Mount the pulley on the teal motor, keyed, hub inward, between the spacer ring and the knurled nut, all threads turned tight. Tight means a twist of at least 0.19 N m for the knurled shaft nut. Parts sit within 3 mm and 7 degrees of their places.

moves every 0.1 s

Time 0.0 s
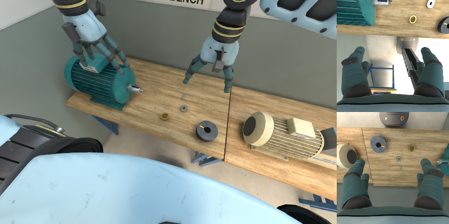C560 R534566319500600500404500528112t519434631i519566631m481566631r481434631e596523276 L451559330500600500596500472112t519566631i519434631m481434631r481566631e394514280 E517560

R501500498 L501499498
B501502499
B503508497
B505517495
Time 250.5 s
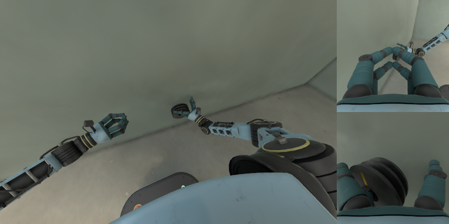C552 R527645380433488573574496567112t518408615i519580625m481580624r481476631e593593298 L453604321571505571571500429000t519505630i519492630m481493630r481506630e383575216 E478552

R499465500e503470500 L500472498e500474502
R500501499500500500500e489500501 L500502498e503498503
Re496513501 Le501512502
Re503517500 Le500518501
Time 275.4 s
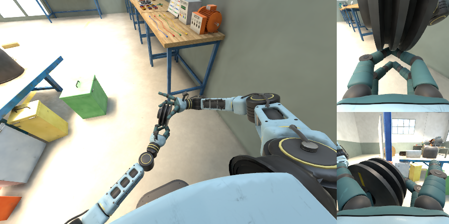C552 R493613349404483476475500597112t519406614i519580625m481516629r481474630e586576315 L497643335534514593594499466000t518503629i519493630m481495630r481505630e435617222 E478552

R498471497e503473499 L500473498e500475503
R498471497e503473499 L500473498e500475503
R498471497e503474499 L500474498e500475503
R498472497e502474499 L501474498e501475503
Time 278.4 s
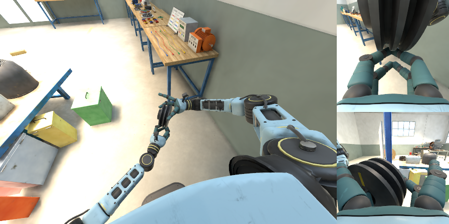C552 R493615349405483475475500597112t519406614i519580625m481516629r481473630e585577314 L497644335534514593594499466000t518503629i519493630m481495630r481505630e436617222 E478552

R498475496e504476500 L500477497e501481502
R498468496e505472500 L500470497e500476502
R498465496e505470499 L501467497e500475502
R498466497e505471499 L500468498e500475502
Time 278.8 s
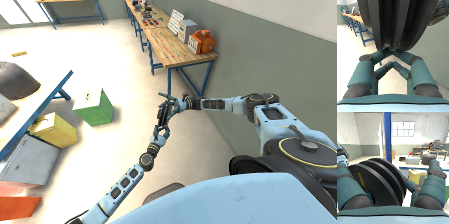C552 R493613349404483476475500597112t519406614i519580625m481516629r481473630e586576314 L497643335534514593594499466000t518503629i519493630m481495630r481505630e435617222 E478552

R498470497e503473499 L500473498e501475503
R498471497e502474500 L500474498e501475503
R498471497e502473500 L501473497e501475503
R498470496e503473500 L501472497e500475503
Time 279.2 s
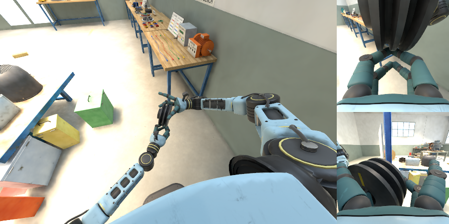C552 R493613349404483476475500597112t519406614i519580625m481516629r481473630e586576314 L497643335534514593594499466000t518503629i519493630m481495630r481505630e435617222 E478552

R498471496e503474499 L500473497e500475503
R497472496e502474499 L500474497e501475503
R497471496e502474500 L500474497e501475503
R497471496e502473500 L500474497e501475503
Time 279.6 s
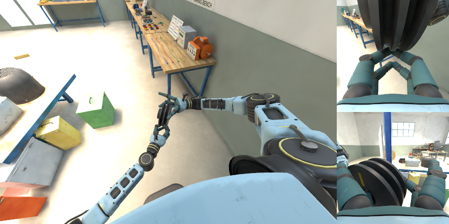C552 R493613349404483476475500597112t519406614i519580625m481516629r481473630e586576314 L497643335534514593594499466000t518503629i519493630m481495630r481505630e435617222 E478552

R498471496e503473499 L500473497e501475503
R498472496e502474500 L500474497e501475503
R498476496e500476500 L501478497e502475504
R498483496e499482500 L501485497e502481504
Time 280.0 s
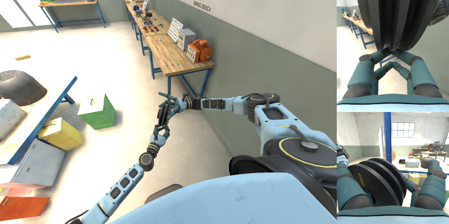C552 R493613349404483476475500597112t519406614i519580625m481516629r481473630e586576314 L497643335534514593594499466000t518503629i519493630m481495630r481505630e435617222 E478552

Re498493500 Le502489505
hold
hold
hold
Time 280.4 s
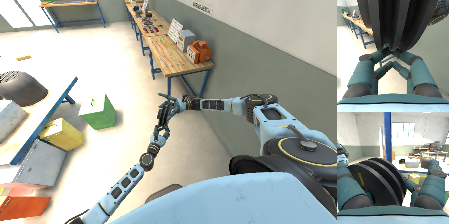C552 R493615349405483475475500597112t519406614i519580625m481516629r481473630e585577314 L497644335534514593594499466000t518503629i519493630m481495630r481505630e436617222 E478552

R498494496
hold
hold
B502500500
B505500500
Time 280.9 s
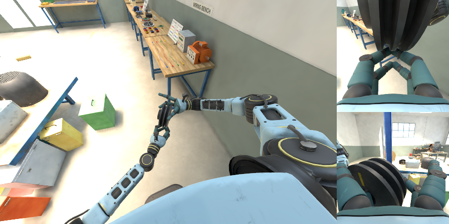C552 R493614349405483475475500597112t519406614i519580625m481516629r481473630e585577314 L497644335534514593594499466000t518503629i519493630m481495630r481505630e435617222 E478552

B508500500
B510500500
B512500500
B514499500
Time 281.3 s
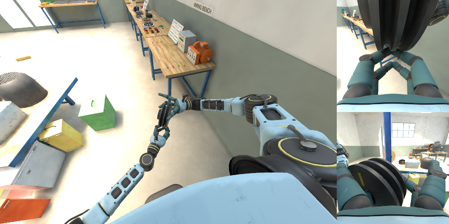C552 R493615349405483475475500597112t519406614i519580625m481516629r481473630e585577314 L497644335534514593594499466000t518503629i519493630m481495630r481505630e436617222 E478552

B517499499
B519499499
B521500500
B523500500
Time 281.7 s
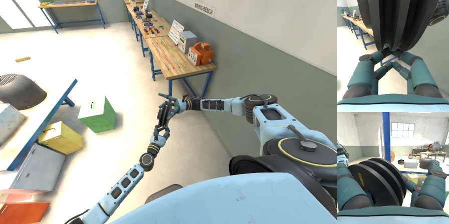C552 R493614349405483475475500597112t519406614i519580625m481516629r481473630e585577313 L497644335534514593594499466000t518503629i519493630m481495630r481505630e436617221 E478552

B526500500
B528499499
B531499500
B533499500
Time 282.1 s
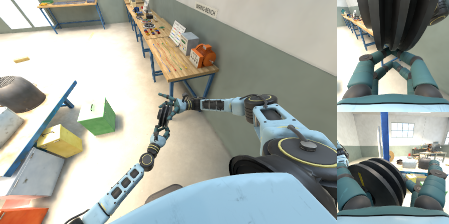C552 R493614349405483475475500597112t519406614i519580625m481516629r481473630e586577313 L497644335534514593594499466000t518503629i519493630m481495630r481505630e436617221 E478552

B535499500
B536499499
B538499499
B540499499
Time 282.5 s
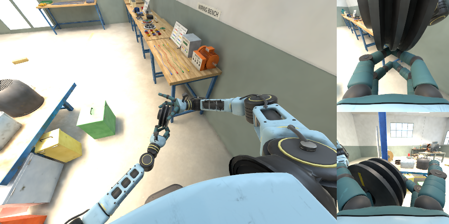C552 R493614349405483475475500597112t519406614i519580625m481516629r481473630e586577312 L497644335534514593594499466000t518503629i519493630m481495630r481505630e436617220 E478552

B542499500
B544499500
B546499499
B548499499
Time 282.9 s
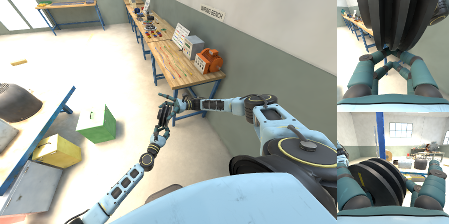C552 R493614349405483475475500597112t519406614i519580625m481516629r481473630e586577312 L497644335534514593594499466000t518503629i519493630m481495630r481505630e436617220 E478552

B549499499
L500497497 B551499499
B552499499
B554499500
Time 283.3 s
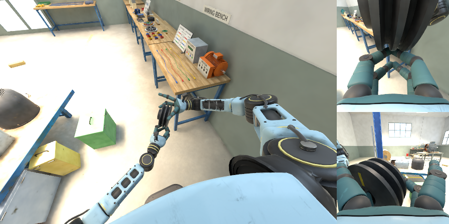C552 R493614349405483475475500597112t519406614i519580625m481516629r481473630e586577312 L497644335534514593594499466000t518503629i519493630m481495630r481505630e436617220 E478552

B555499500
B556499499
B557499499
B559498499
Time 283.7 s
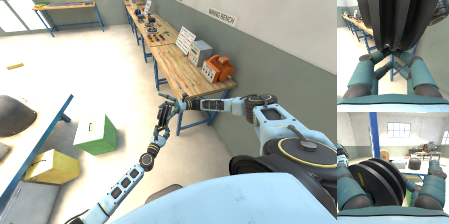C552 R493614349405483475475500597112t519406614i519580625m481516629r481473630e586577311 L497644335534514593594499466000t518503629i519493630m481495630r481505630e437617220 E478552

B560498499
B560499499
B561499499
B562499499
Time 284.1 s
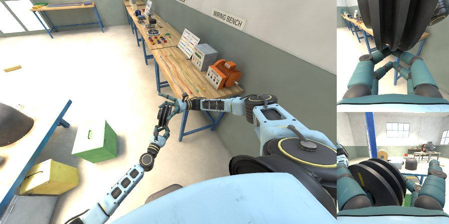C552 R493614349405483475475500597112t519406614i519580625m481516629r481473630e586577311 L497644335534514593594499466000t518503629i519493630m481495630r481505630e437617219 E478552

B563498499
B563499500
B564499500
B564499499
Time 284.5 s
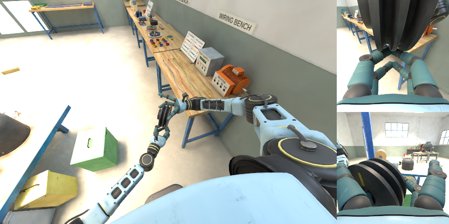C552 R493614349405483475475500597112t519406614i519580625m481516629r481473630e586577311 L497644335534514593594499466000t518503629i519493630m481495630r481505630e437617219 E478552

B565498499
B565498499
B565498499
B565499499
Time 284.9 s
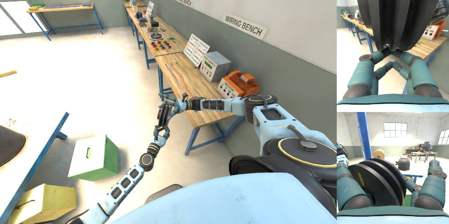C552 R493614349405483475475500597112t519406614i519580625m481516629r481473630e586577311 L497644335534514593594499466000t518503629i519493630m481495630r481505630e437617219 E478552

B565499499
B565498499
B565498499
B564499499
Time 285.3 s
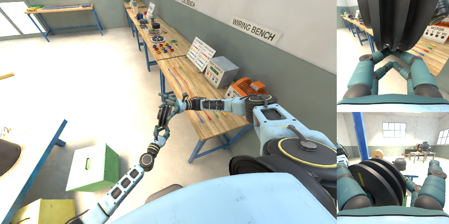C552 R493614349405483475475500597112t519406614i519580625m481516629r481473630e586577311 L497644335534514593594499466000t518503629i519493630m481495630r481505630e437617219 E478552

B564499499
B563498499
B563498499
B562499499
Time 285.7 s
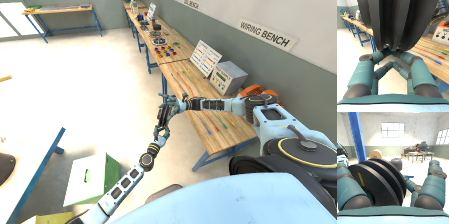C552 R493614349405483475475500597112t519406614i519580625m481516629r481473630e586577311 L497644335534514593594499466000t518503629i519493630m481495630r481505630e437617219 E478552

B562499500
B561499500
B560498499
B559499499
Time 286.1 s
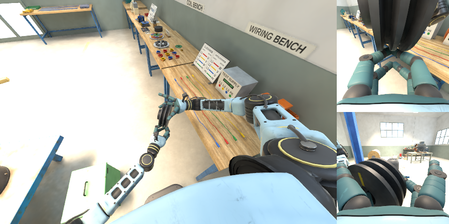C552 R493614349405483475475500597112t519406614i519580625m481516629r481473630e587577311 L497644335534514593594499466000t518503629i519493630m481495630r481505630e437617219 E478552

B558499499
B556499499
B555498499
B554499499
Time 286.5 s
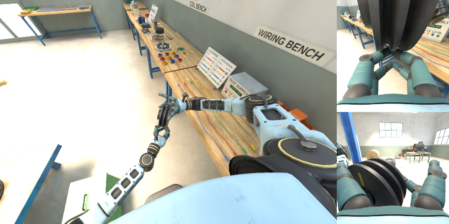C552 R493614349405483475475500597112t519406614i519580625m481516629r481473630e586577311 L497644335534514593594499466000t518503629i519493630m481495630r481505630e437617219 E478552

B553499499
B551499500
B549499500
B548499499
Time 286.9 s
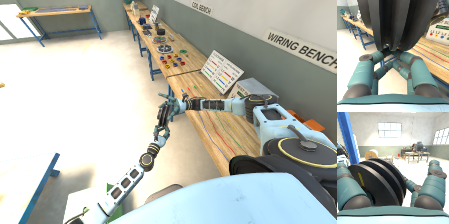C552 R493615349405483475475500597112t519406614i519580625m481516629r481473630e586577311 L497644335534514593594499466000t518503629i519493630m481495630r481505630e437617219 E478552

B547499499
B545499500
B543499500
B541499499
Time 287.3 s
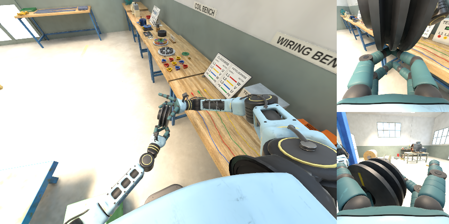C552 R493614349405483475475500597112t519406614i519580625m481516629r481473630e586577312 L497644335534514593594499466000t518503629i519493630m481495630r481505630e436617220 E478552

B539499499
B537499499
B535499500
B533499500
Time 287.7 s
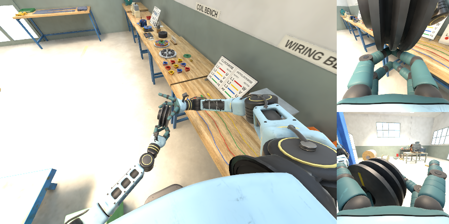C552 R493614349405483475475500597112t519406614i519580625m481516629r481473630e586577312 L497644335534514593594499466000t518503629i519493630m481495630r481505630e436617220 E478552

B530499500
B528499499
B527500499
B525500500
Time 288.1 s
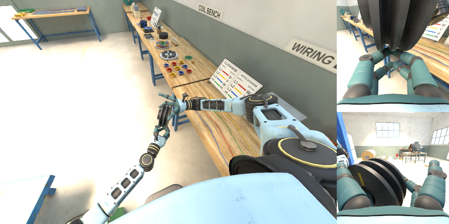C552 R493614349405483475475500597112t519406614i519580625m481516629r481473630e586577313 L497644335534514593594499466000t518503629i519493630m481495630r481505630e436617221 E478552

B522500500
B519499500
B517499499
B515499500
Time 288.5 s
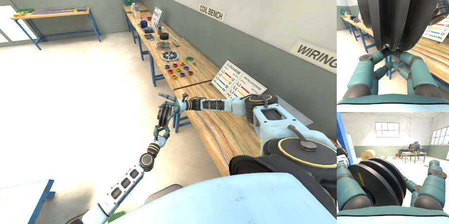C552 R494614349405483475475500597112t519406614i519580625m481516629r481473630e586577313 L497644335534514593594499466000t518503629i519493630m481495630r481505630e436617221 E478552

B513500500
B510500500
B508500500
B506500500
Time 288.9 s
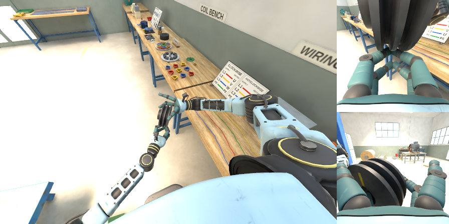C552 R493614349405483475475500597112t519406614i519580625m481516629r481473630e586577313 L497644335534514593594499466000t518503629i519493630m481495630r481505630e436617221 E478552

hold
hold
B502500500
B504500500
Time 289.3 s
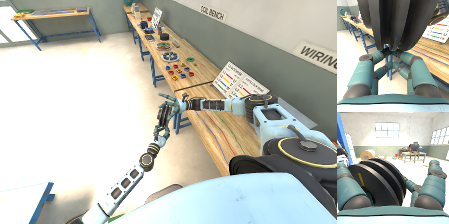C552 R493614349405483475475500597112t519406614i519580625m481516629r481473630e585577314 L497644335534514593594500466000t518503629i519493630m481495630r481505630e435617222 E478552

B507500500
B509500500
B512500500
B514500500
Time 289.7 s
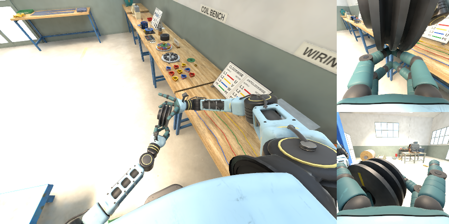C552 R493614349405483475475500597112t519406614i519580625m481516629r481473630e585577314 L497644335534514593594499466000t518503629i519493630m481495630r481505630e436617222 E478552

B517500500
B519500500
B521500500
B523500500
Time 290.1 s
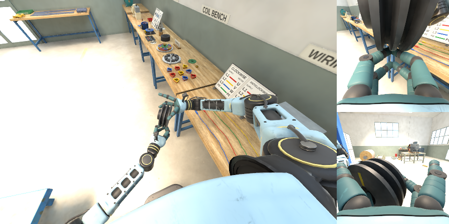C552 R493614349405483475475500597112t519406614i519580625m481516629r481473630e585577313 L497644335534514593594499466000t518503629i519493630m481495630r481505630e436617221 E478552

B525500500
B528500500
B530501500
B532501500
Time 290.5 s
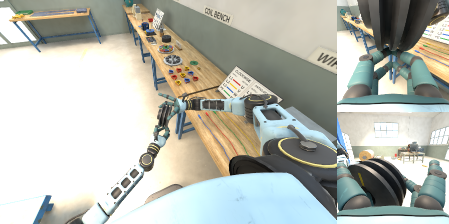C552 R493614349405483475475500597112t519406614i519580625m481516629r481473630e585577313 L497644335534514593594499466000t518503629i519493630m481495630r481505630e436617221 E478552

B534500500
B537500500
B538500500
B540500500
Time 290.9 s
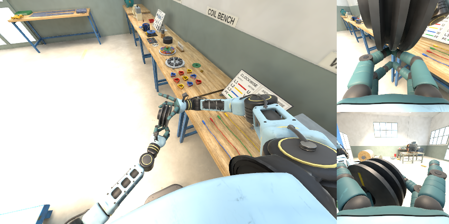C552 R493614349405483475475500597112t519406614i519580625m481516629r481473630e586577312 L497644335534514593594499466000t518503629i519493630m481495630r481505630e436617221 E478552

B542500500
B544501500
B546501500
B548500501
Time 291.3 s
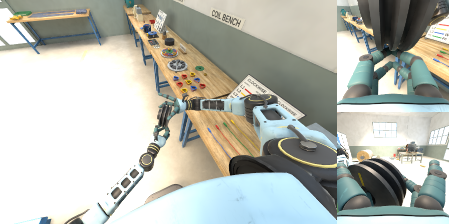C552 R493614349405483475475500597112t519406614i519580625m481516629r481473630e586577312 L497644335534514593594499466000t518503629i519493630m481495630r481505630e436617220 E478552

B549500501
B550500500
B552500499
B554500500
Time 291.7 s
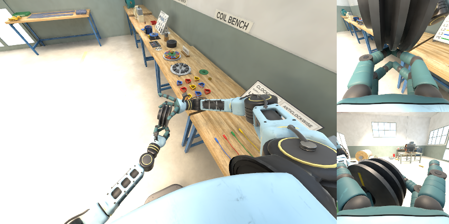C552 R493614349405483475475500597112t519406614i519580625m481516629r481473630e586577312 L497644335534514593594499466000t518503629i519493630m481495630r481505630e436617220 E478552

B555501500
B556501500
B557501500
B558500501
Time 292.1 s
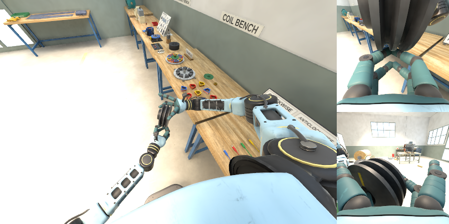C552 R493614349405483475475500597112t519406614i519580625m481516629r481473630e586577311 L497644335534514593594499466000t518503629i519493630m481495630r481505630e437617220 E478552

B559500500
B561500500
B562501500
B562501500
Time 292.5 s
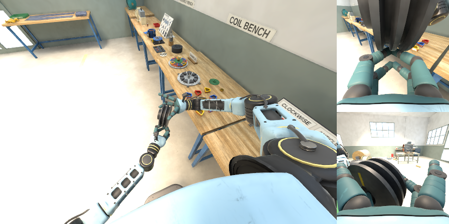C552 R493614349405483475475500597112t519406614i519580625m481516629r481473630e586577311 L497644335534514593594499466000t518503629i519493630m481495630r481505630e436617219 E478552

B562500500
B563500500
B564500501
B564501500
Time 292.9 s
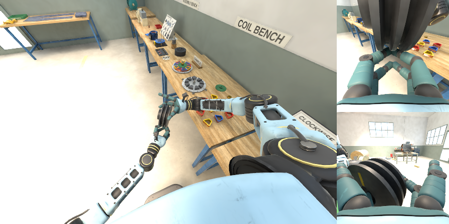C552 R493614349405483475475500597112t519406614i519580625m481516629r481473630e586577311 L497644335534514593594499466000t518503629i519493630m481495630r481505630e437617219 E478552

B564501500
B565501500
B565500500
B565500500
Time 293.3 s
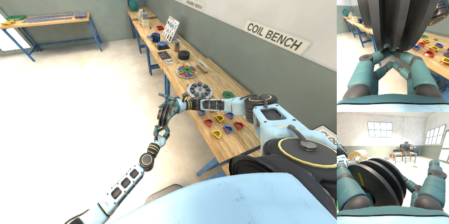C552 R493614349405483475475500597112t519406614i519580625m481516629r481473630e587577311 L497644335534514593594499466000t518503629i519493630m481495630r481505630e437617219 E478552

B565500500
B565501500
B564501500
B564501500
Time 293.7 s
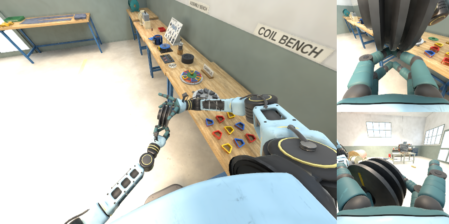C552 R493614349405483475475500597112t519406614i519580625m481516629r481473630e586577311 L497644335534514593594499466000t518503629i519493630m481495630r481505630e437617219 E478552

B564500501
B564500501
B563500500
B562500500
